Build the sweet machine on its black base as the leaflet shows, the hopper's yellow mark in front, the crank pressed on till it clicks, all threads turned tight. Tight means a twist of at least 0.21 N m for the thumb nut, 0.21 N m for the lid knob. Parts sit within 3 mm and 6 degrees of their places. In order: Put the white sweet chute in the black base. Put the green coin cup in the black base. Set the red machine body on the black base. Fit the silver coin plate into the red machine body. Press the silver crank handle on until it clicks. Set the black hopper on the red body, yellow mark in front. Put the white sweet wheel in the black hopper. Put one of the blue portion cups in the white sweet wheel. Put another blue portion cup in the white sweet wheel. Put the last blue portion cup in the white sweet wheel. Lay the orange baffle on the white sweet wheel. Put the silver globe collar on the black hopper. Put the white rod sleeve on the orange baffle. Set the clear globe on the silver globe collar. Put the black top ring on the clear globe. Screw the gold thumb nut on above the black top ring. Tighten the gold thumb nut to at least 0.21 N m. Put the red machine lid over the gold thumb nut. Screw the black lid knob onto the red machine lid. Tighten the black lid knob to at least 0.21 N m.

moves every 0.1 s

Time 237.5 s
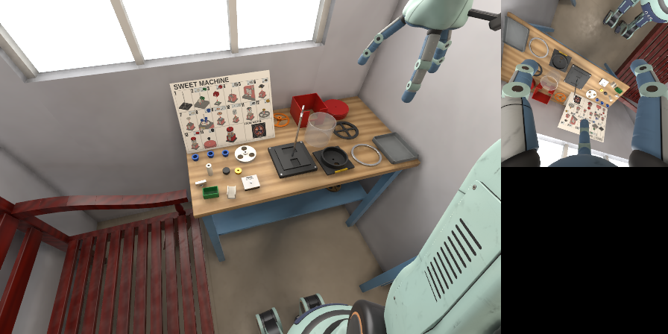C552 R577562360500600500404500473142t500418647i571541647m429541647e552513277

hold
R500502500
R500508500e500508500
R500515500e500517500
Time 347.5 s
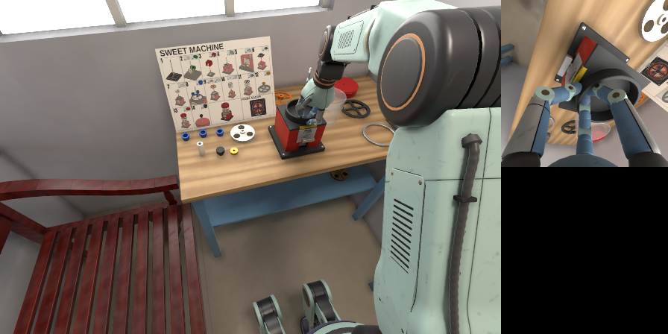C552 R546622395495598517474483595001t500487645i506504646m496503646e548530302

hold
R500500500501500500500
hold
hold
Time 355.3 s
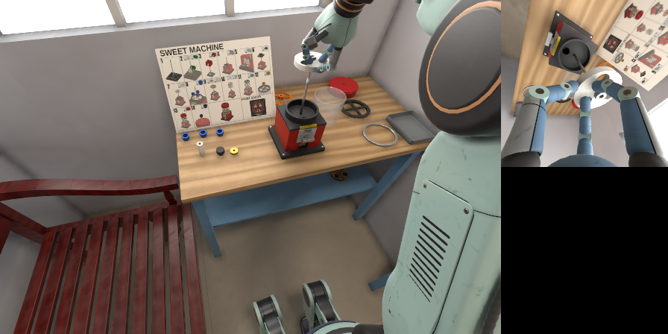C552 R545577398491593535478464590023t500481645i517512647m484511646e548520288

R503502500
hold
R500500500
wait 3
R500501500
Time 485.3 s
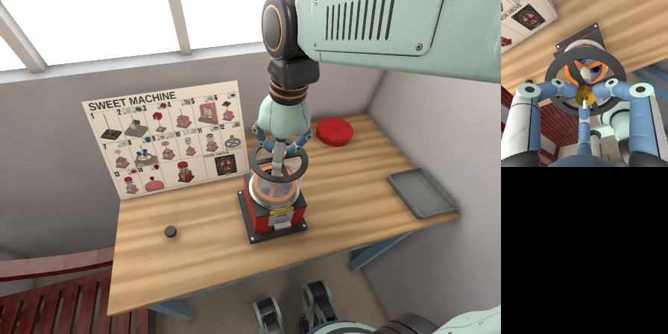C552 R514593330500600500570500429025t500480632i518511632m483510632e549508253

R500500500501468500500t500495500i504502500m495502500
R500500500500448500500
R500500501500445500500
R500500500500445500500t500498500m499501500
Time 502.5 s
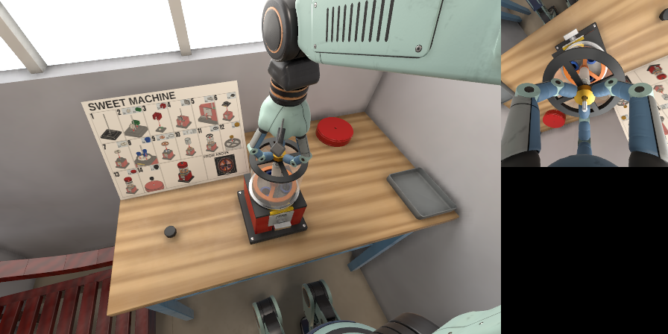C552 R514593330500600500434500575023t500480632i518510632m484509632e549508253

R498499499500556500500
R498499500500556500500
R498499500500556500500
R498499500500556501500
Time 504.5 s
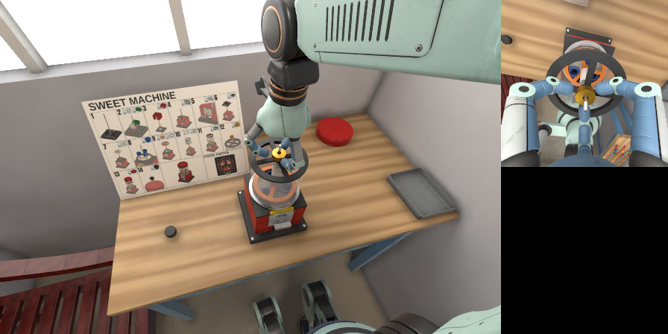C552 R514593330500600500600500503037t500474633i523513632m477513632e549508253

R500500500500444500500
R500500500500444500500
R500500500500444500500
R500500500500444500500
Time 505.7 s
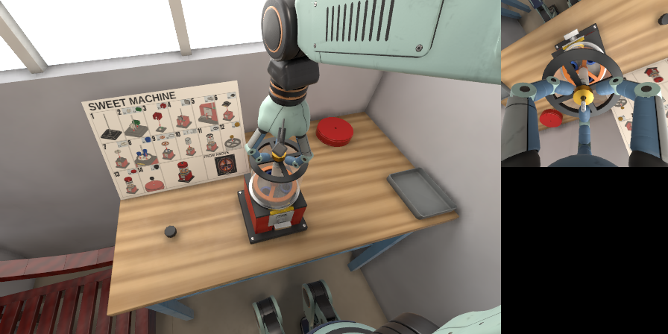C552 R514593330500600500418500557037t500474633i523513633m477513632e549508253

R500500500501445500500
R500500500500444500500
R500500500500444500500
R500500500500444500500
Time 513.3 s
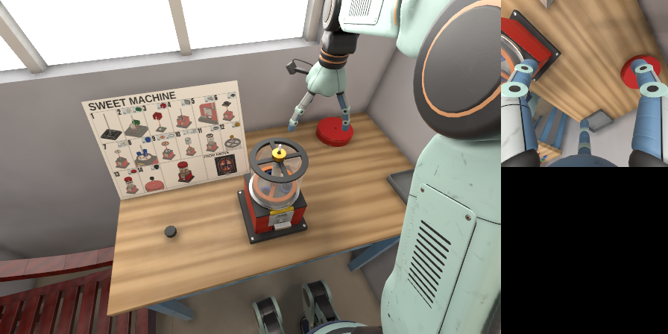C552 R545603374500600500584500554142t500418646i571541647m429541647e546521289

R528529533500490500500
R528529534501489499500
R528529533501489499500
R528530532501489500500
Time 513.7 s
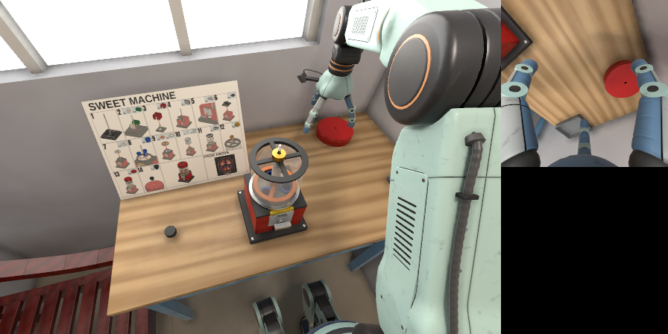C552 R558616389500600499575501566142t500418646i571541647m429541647e551532304

R529531532501489500500
R529531532501489500500
R529531531501489500500
R528531530501489499500
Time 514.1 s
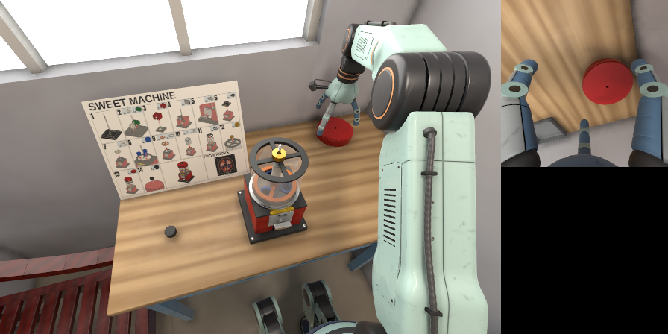C552 R570629402499600499563501578142t500418646i571541647m429541647e558548318

R527529528501489499500
R524526525501490500500
R518519518501493500500
R511512511501496500500
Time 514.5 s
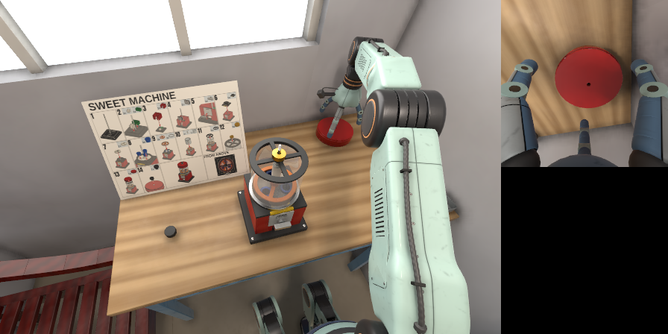C552 R580640412500600500552501586142t500418646i571541647m429541647e564567328

R505506506
R502502502500499499500
hold
R499500500500500500500
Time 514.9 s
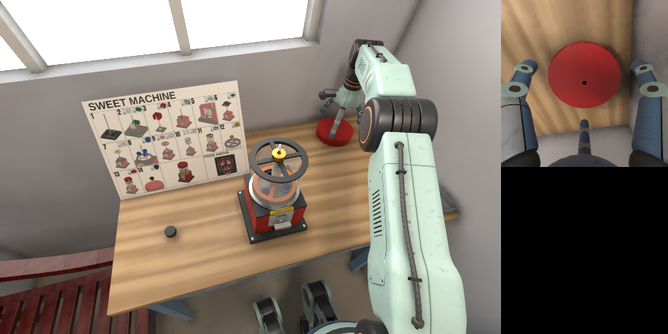C552 R582642414500600500549500587142t500418646i571541647m429541647e565571329

hold
R500500500
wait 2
R500509500
R500519500
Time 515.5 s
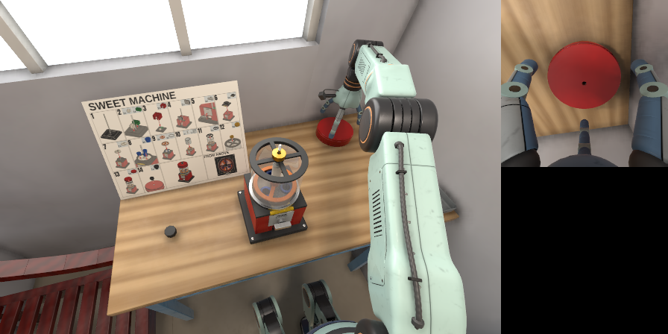C552 R582643414500600500549500587142t500418646i571541647m429541647e566571329

R500523500
R500520500
R500515500
R500510500
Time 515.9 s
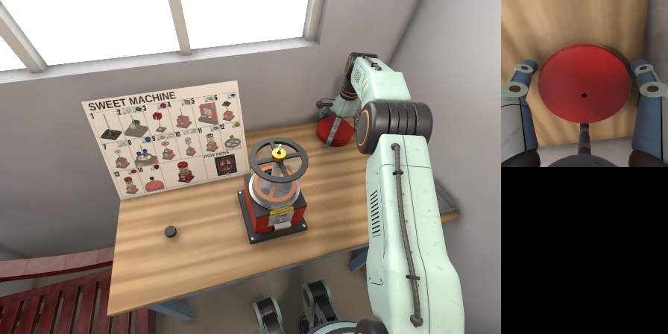C552 R582652414500600500549500587142t500418646i571541647m429541647e565574330

R500505500
R500502500
hold
Rt500506501i495497500m504498500
hold
Rt500506500m504498500
Rt500503500i496498500m503498500
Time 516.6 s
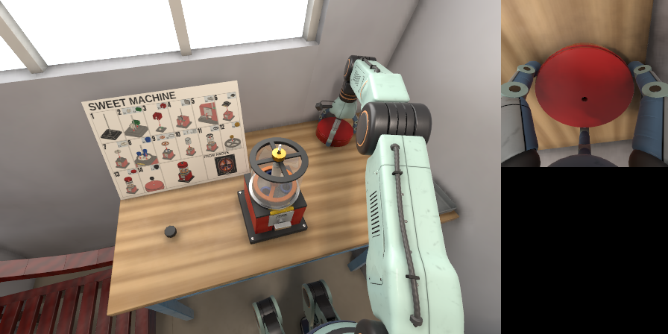C552 R582653414500600500549500587135t500425647i566538647m434538647e566574330

Rt500503500i496498500m504498500
Rt500499500i499500500
Rt500501501i497498501m502499501
Rt500507502i489493503m509495503
Rt500513503i481489504m517490504
Rt500515502i480488503m520489503
hold
hold
Rt500513503i480489503
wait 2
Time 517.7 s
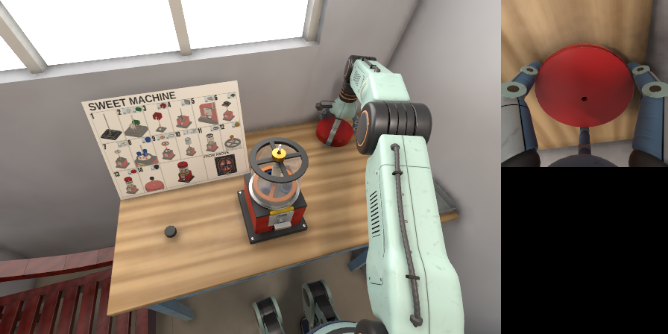C552 R582653414500600500549500587131t500426647i564537647m437537647e565574330

R498489498500498500500
R496476494500495499500
R490464488500489499500
R485458482500484500500
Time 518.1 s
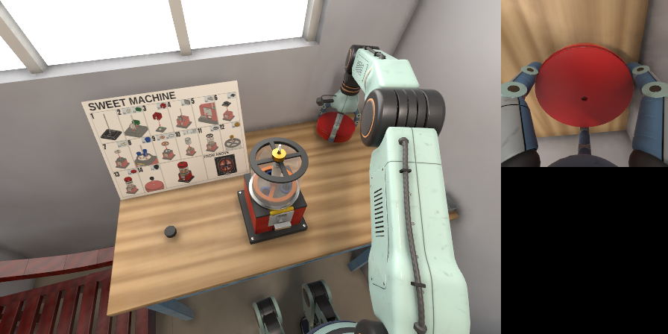C552 R579642410501600500538500592131t500426647i563537647m437537647e563565327

R482455478500482500500
R481457476499481500500
R480458475499481500500
R479459475499481500500
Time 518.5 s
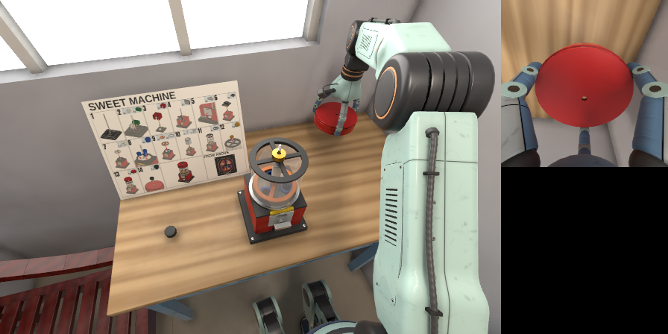C552 R571624400501600500511500599131t500426647i563537647m437537647e558546316

R478460473500481500500
R478461472500481500500
R477462471499481500500
R476464470499481500500
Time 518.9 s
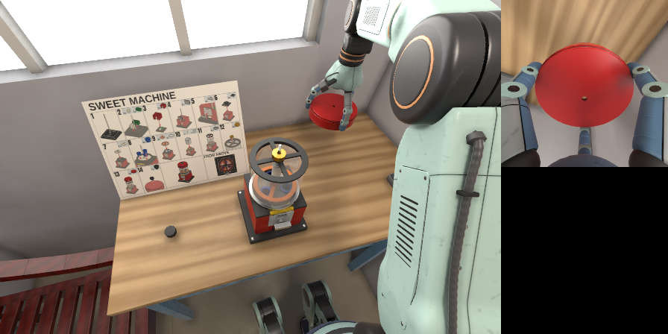C552 R562609390501600501485499599131t500426647i563537647m437537647e552531303

R476466469499481500500
R476467468499481501500
R475468468499481501500
R474469467499481500500
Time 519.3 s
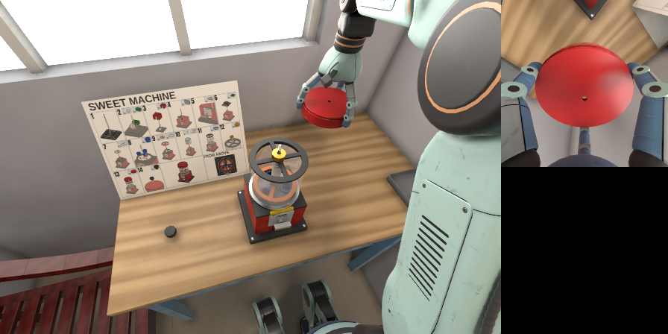C552 R550593374500600501454500589131t500426647i563537647m437537647e548520289

R473471467499481500500
R473472466499481500500
R473474465499481500500
R472476464499481500500
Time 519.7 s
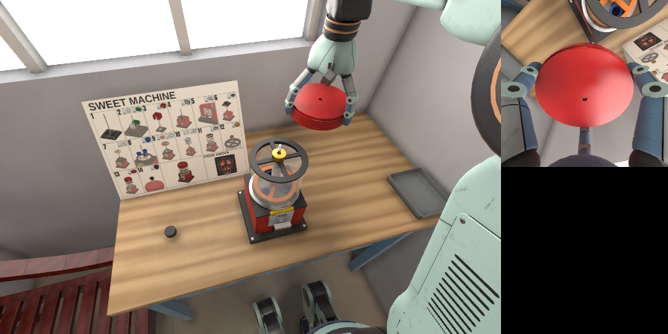C552 R538581359501600500431500572131t500426647i563537647m437537647e545513274

R471479464500481500500m518489503
R471481464499481501500
R470484462499481501500
R469489462499481500500
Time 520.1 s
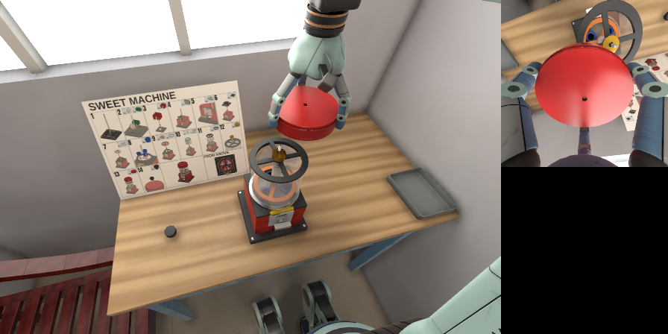C552 R525574343501600501413500549131t500426647i563537647m437536647e546509259

R469498463499481500500
R472506467499482501500
R481516477500488501500
R489524488500493500500
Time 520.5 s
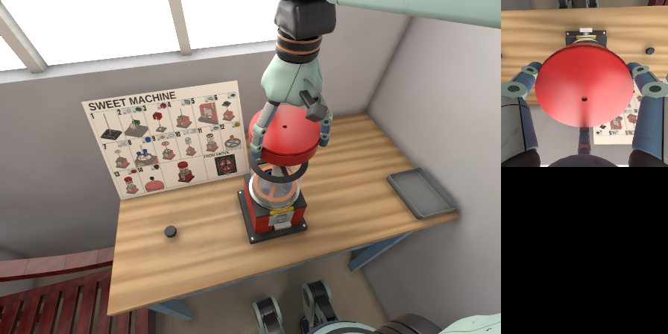C552 R515578331501600501404501529131t500426647i563537647m437536647e550508251

R495524496
R499518500
R500510500
hold
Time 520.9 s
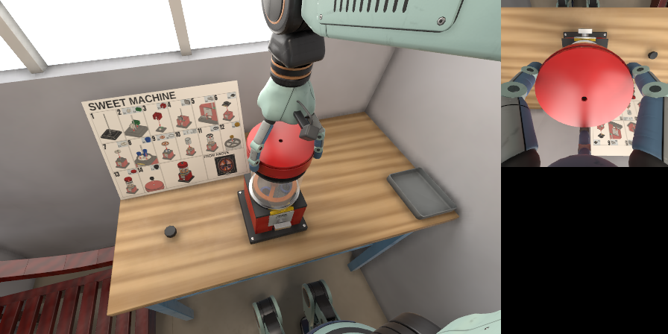C552 R514585330501600500404501527131t500426647i563537647m437536647e550508251

R500500500
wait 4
R500500500
R500503500
R500505500500500501500
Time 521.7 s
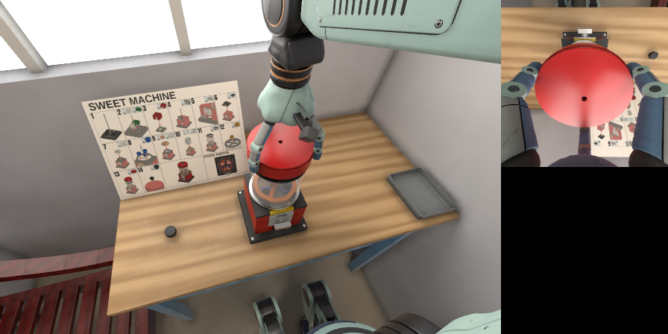C552 R514586330501600500404501527131t500426647i563537647m437536647e550508252

R500505500
R501505499
R501505499
R500505500
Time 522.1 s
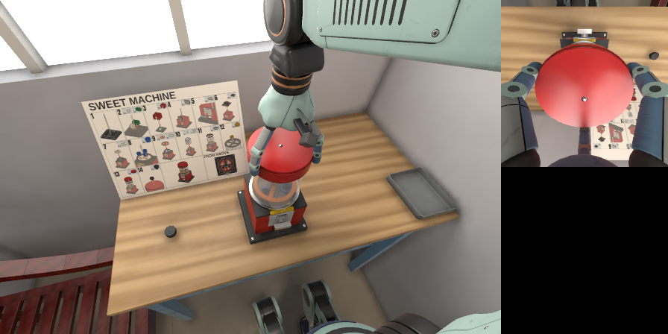C552 R514589330500600500404500527131t500426647i563537647m437536647e550508251

R500505500
R500505500
R500505500
R500504500t500514502i481488503m518490503
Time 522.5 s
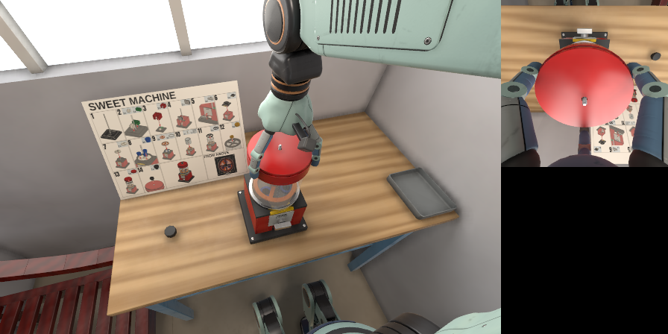C552 R514591330500600500404500527131t500426647i563537647m437536647e549508252

hold
hold
R500499500
hold
R500500500
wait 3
Rt500507502i490494502m509495502
Rt500501500i500500501m500500501
Rt500498500i502501500m498501500
Rt500496500i503502500m497502500
Rt500494500i504502500m495503500
Ri504502500
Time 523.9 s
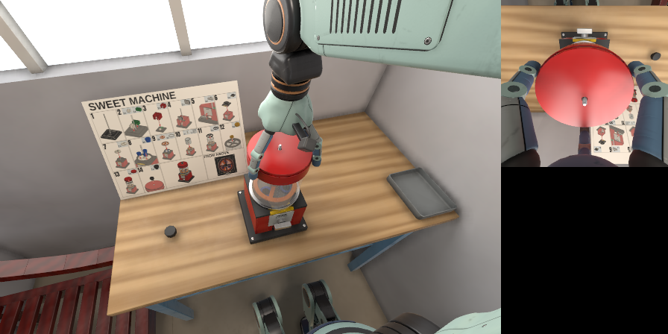C552 R514591330500600500404500527142t500420647i568539647m431540647e549508252

hold
hold
R500494500m500500499
R500482500
R495475498
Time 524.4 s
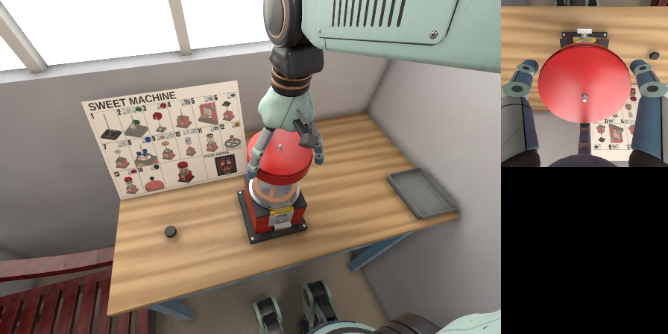C552 R514587330500600500404500527142t500419647i570540647m430540647e550508251

R487475494500499500500
R478479490500498500500t500512500i490494500m510494500
R472484488500498500500m511494500
R469489487499498500500t500511500i491495500m510494500
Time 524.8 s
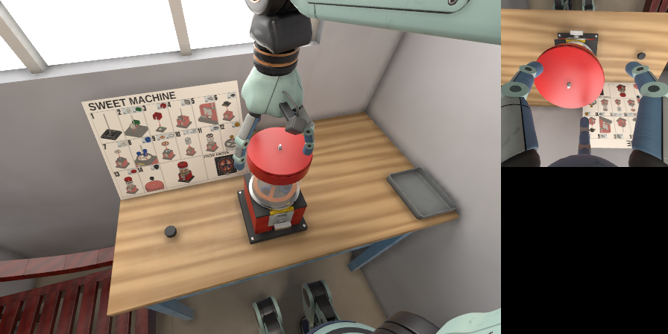C552 R506578327500600501403500525128t500428647i562536647m438536647e551508251

R467494487499497501500t500507499i491495499m509495499
R466500488500497501500t500506500i491495500m510494500
R466505488500497500500t500505500i491495500m510494500
R467510489500496500500t500506500i490494500m511494500
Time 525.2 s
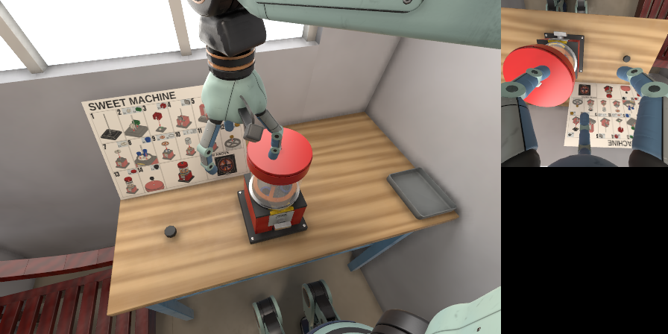C552 R493577322500600501402500522109t500435647i554531647m447530646e550509256

R468515491500496501500t500507500i490495500m510494500
R471519492499496501500t500508500i490495500m510494500
R472523493499496501500t500508500i490494498m510494496
R474525495500496501500t500509500i490494494m510494492
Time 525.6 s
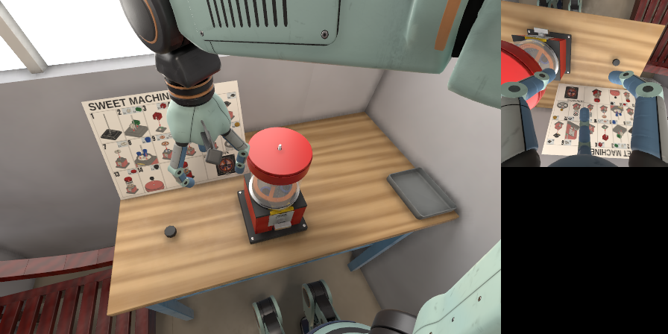C552 R478585317500600500401500515082t500445647i541524647m461523646e544510261

R476527496500495501500t500509500i490494490m512493487
R478529496500495501500t500509499i489494488m509495490
R479529496500495500500t500511493i496498494m503498494
R480529497500495500500t500512489i497498495m502499498
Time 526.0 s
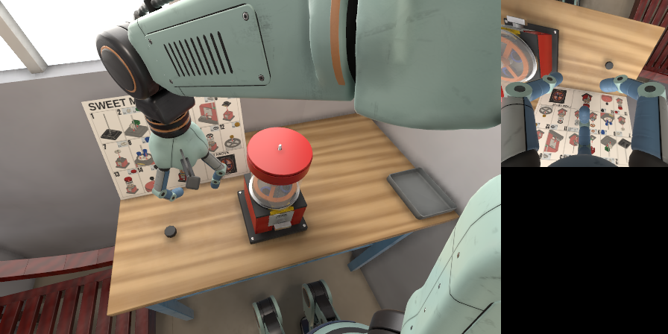C552 R468598315500600500400500508055t500457645i528516635m473516634e537512266

R481531498500495501500t500512487i498499498
R482531498500494501500t500509495m502499499
R482531497500494500500t500503502i494496497m506496497
R482532497500494500500t500498503i499499500m501500500
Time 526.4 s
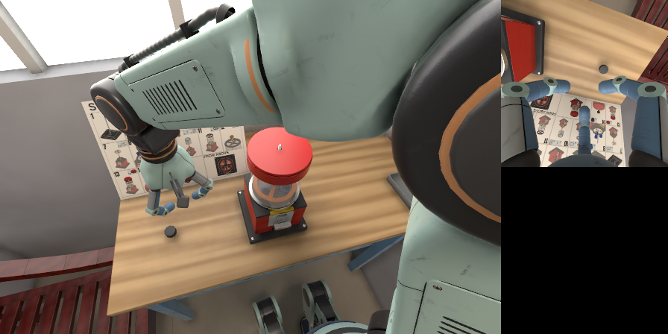C552 R460611314500600500400500499044t500469636i526515633m475515632e529515271

R483533498500493501500t500501497
R484532498500493501500t500500497i499500500m500500501
R484532498501493500500t500504496i494497497m505497497
R484533498501493500500t500500499i500500499m500500499
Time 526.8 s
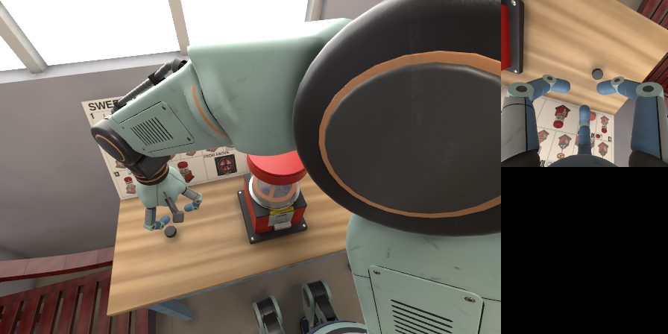C552 R453626313500600500401500489041t500469634i523514632m476514632e519520276

R484533498500493501500t500501499i503501501m498501501
R484533498500492501500t500500499m496502502
R485532498500492500500
R487528498500493500500
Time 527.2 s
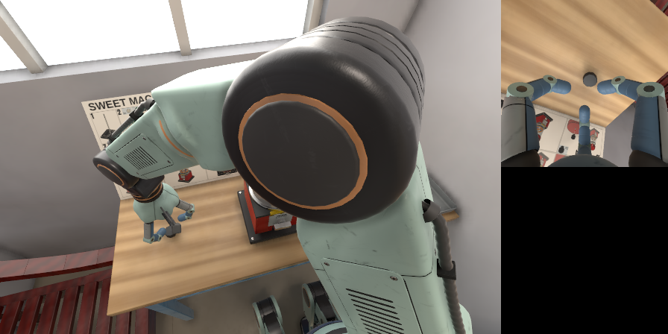C552 R446640312500600500403500478043t500470633i526514633m475515633e510527280

R490521499500495500500
R494512499
R498505500500499501500
R500501500
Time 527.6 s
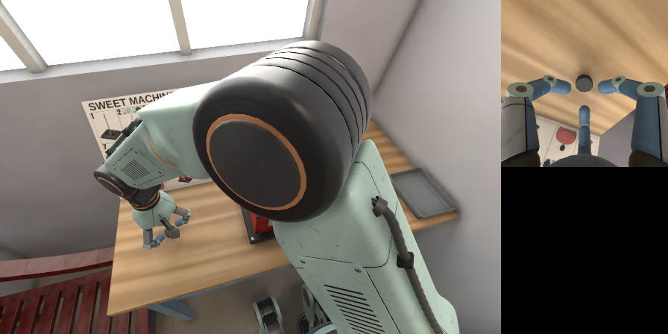C552 R443646312500600500404500473043t500470632i526515633m474515633e506530282

hold
hold
hold
R500508500
R500515500501500499500
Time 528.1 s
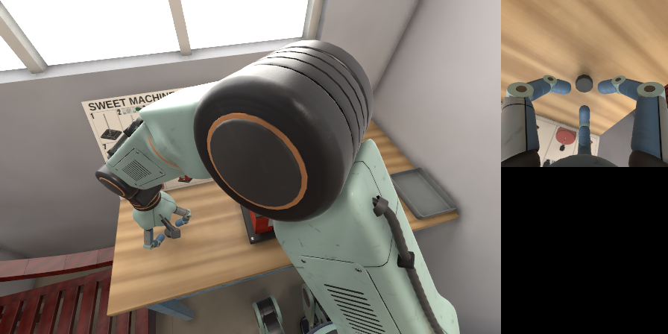C552 R443646312499600500404499473043t500470632i526515633m474515633e505530282

R500517500
R501515500
R501512500
R500509500
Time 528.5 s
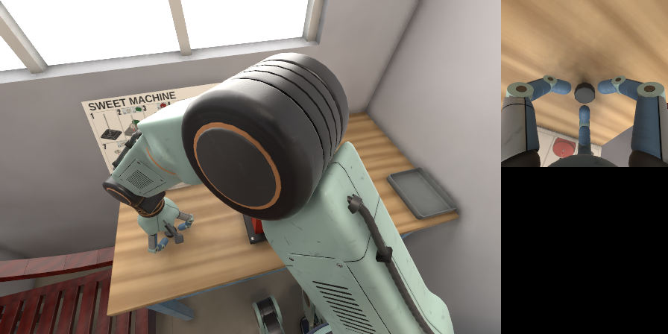C552 R443654312500600501404501473043t500470632i526515633m474515633e503533284

hold
hold
Rt500502500i495498500m504497500
hold
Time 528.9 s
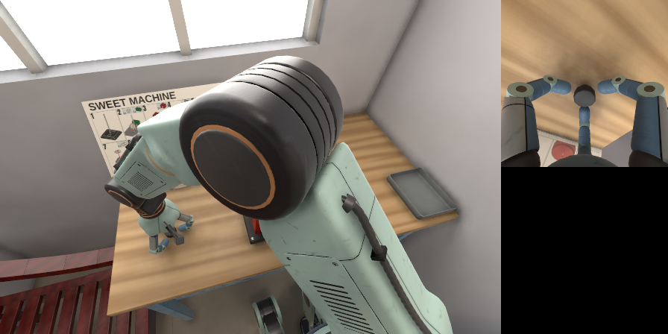C552 R443655312500600501404501473042t500470632i526514633m475514633e502534284

Rt500503500i495498500m505497500
Rt500505500i495497500m505498500
Rt500505500i496497500m505498500
Ri496497500m505498500
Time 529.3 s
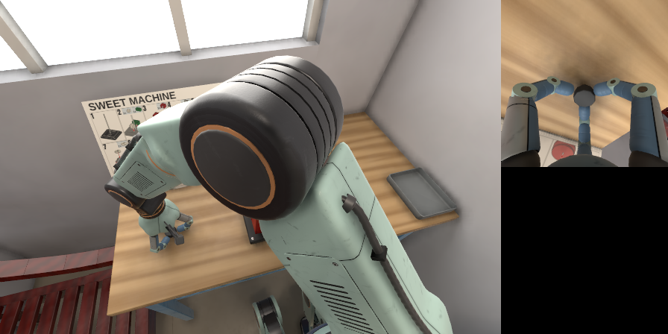C552 R443655312500600501404501473030t500475632i520511633m481511633e502534284

Rt500503500i499500500m502499500
Rt500499500i498500499m501499499
Rt500502499i495498497m504497497
Rt500504497i491495495m508495495
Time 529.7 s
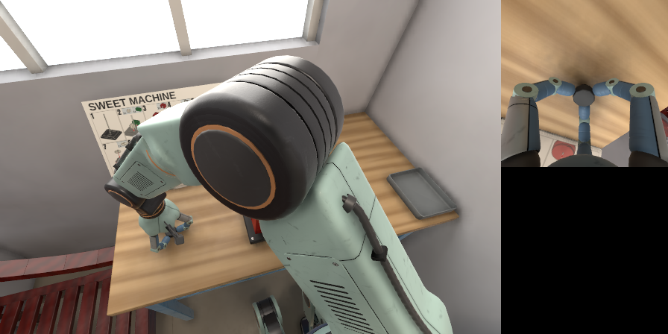C552 R443655312500600501404501473028t500476633i519511633m481510633e502534284

Rt500506496i490494494m510495494
Ri491495495
hold
Rt500505498
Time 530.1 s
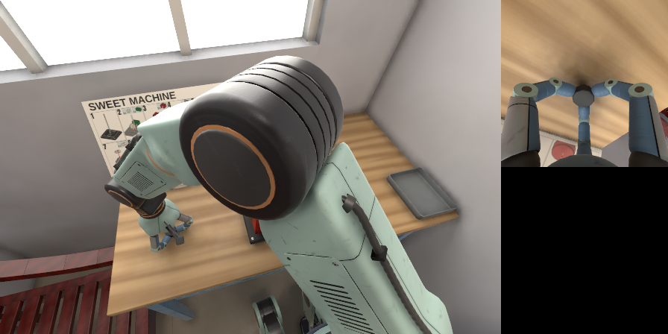C552 R443655312500600501404501473026t500477631i518510632m482509632e502534284

hold
R500498500
R502489500500498500500
R505477500500496500500
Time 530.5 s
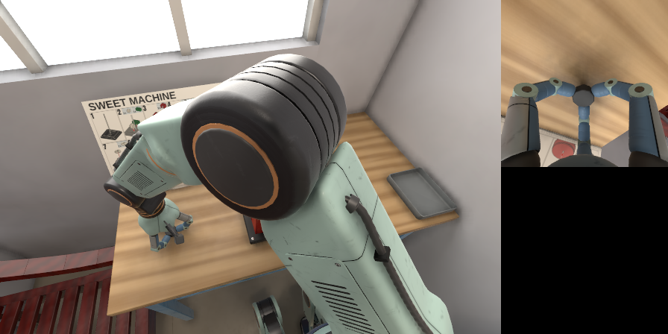C552 R443653312500600501404500472026t500477632i518510632m482509632e503533283

R510466501500490500500
R515459503500485500500
R519456504500482500500
R522455504500481499500
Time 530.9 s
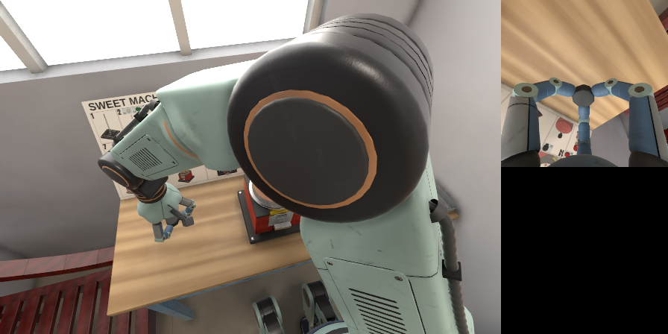C552 R449636313500600501412500453026t500477632i518510632m482509632e514524279

R523456505499481499500
R524457506499481499500
R526458507500482499500
R527459507500482499500
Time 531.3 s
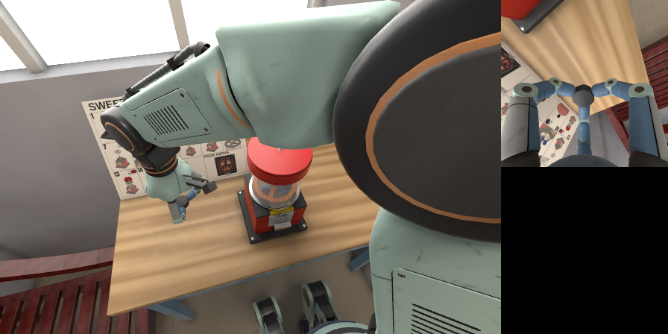C552 R460617315500600501428501430026t500477632i518510632m482509632e527516273

R528460508500482500500
R529460508500481500500
R531461509500481499500
R532462509500481499500
